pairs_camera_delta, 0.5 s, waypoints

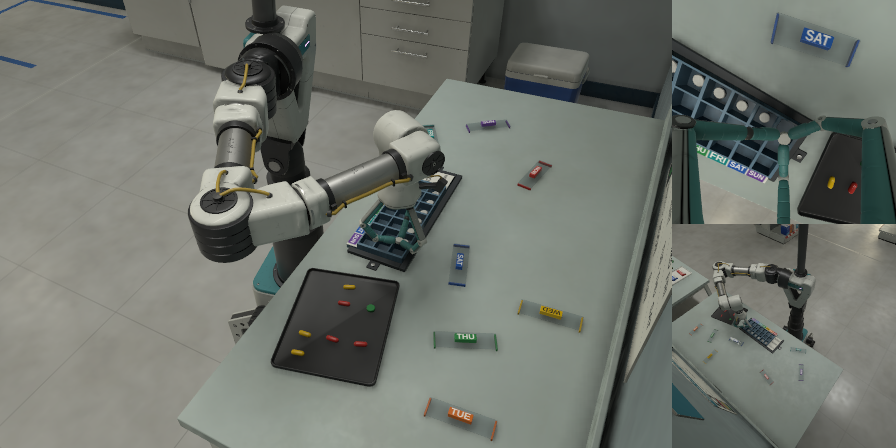R 137 53 1220, 7 73 68, -47 62 -62, 13, tips 0 -13 167, 12 6 167, -12 6 167. Base. Camera 1744, -7 -73 -68

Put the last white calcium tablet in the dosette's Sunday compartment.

position x=+1 y=+13 z=+12 rotation rx=-0.1 ry=-0.3 rz=+0.0 grip=-4 thumb thumb_x=+0 thumb_y=+2 thumb_z=-2 index index_x=-2 index_y=+0 index_z=-1 middle middle_x=+2 middle_y=+0 middle_z=-1 | base forward=+0 left=+1 turn_left=+0.0
